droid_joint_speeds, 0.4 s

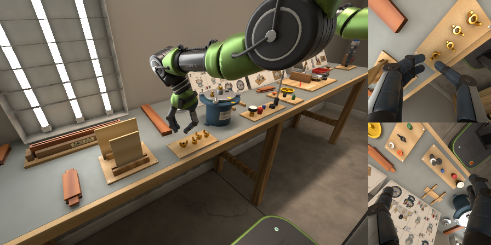R joints 11 -6 114 -20 -72 -149, 462 -334 242, 0 0 -100, -74 67 0, 126, tips 0 -80 142, 12 79 144, -12 79 144. L joints 8 1 81 16 -110 30, 427 250 86, 12 8 -99, -79 -59 -14, 17, tips 0 18 145, 12 -17 147, -12 -16 146. Torso joints 835. Base. Camera -44 535 428, 73 -46 -50, -55 -83 -4

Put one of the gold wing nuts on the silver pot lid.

[0.00, 0.00, 0.00, 0.00, 0.00, 0.00, 0.00, 0.000, 0.000, 0.000, 0.000, 0.000, 0.000, 0.000, 0.000, 0.000, -0.14, 0.07, -0.20, -0.69, -0.07, -1.28, 0.86, 0.000, 0.000, 0.000, 0.000, 0.000, 0.000, 0.000, 0.000, 0.000, 0.000, 0.000, 0.000, 0.000]
